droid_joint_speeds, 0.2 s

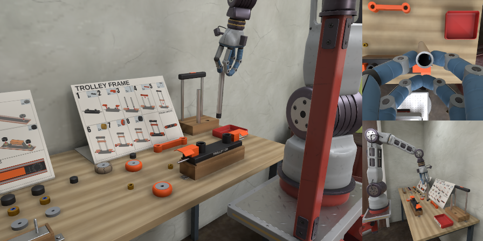R joints 21 -2 118 5 52 65, 712 -134 315, 21 0 -98, 2 -100 1, 12, tips 19 -11 145, 18 16 145, -18 3 145, -18 -5 145. Torso joints 343. Base. Camera 55 660 426, 72 -63 -28, -66 -75 0

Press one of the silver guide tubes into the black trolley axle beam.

[-0.32, -0.53, 0.52, -0.21, -0.02, 0.96, 1.00, 0.000, 0.000, 0.000, 0.000, 0.000, 0.000, 0.000, 0.000, 0.000, 0.000, 0.000, 0.000, 0.000, 0.000, 0.000, 0.00]
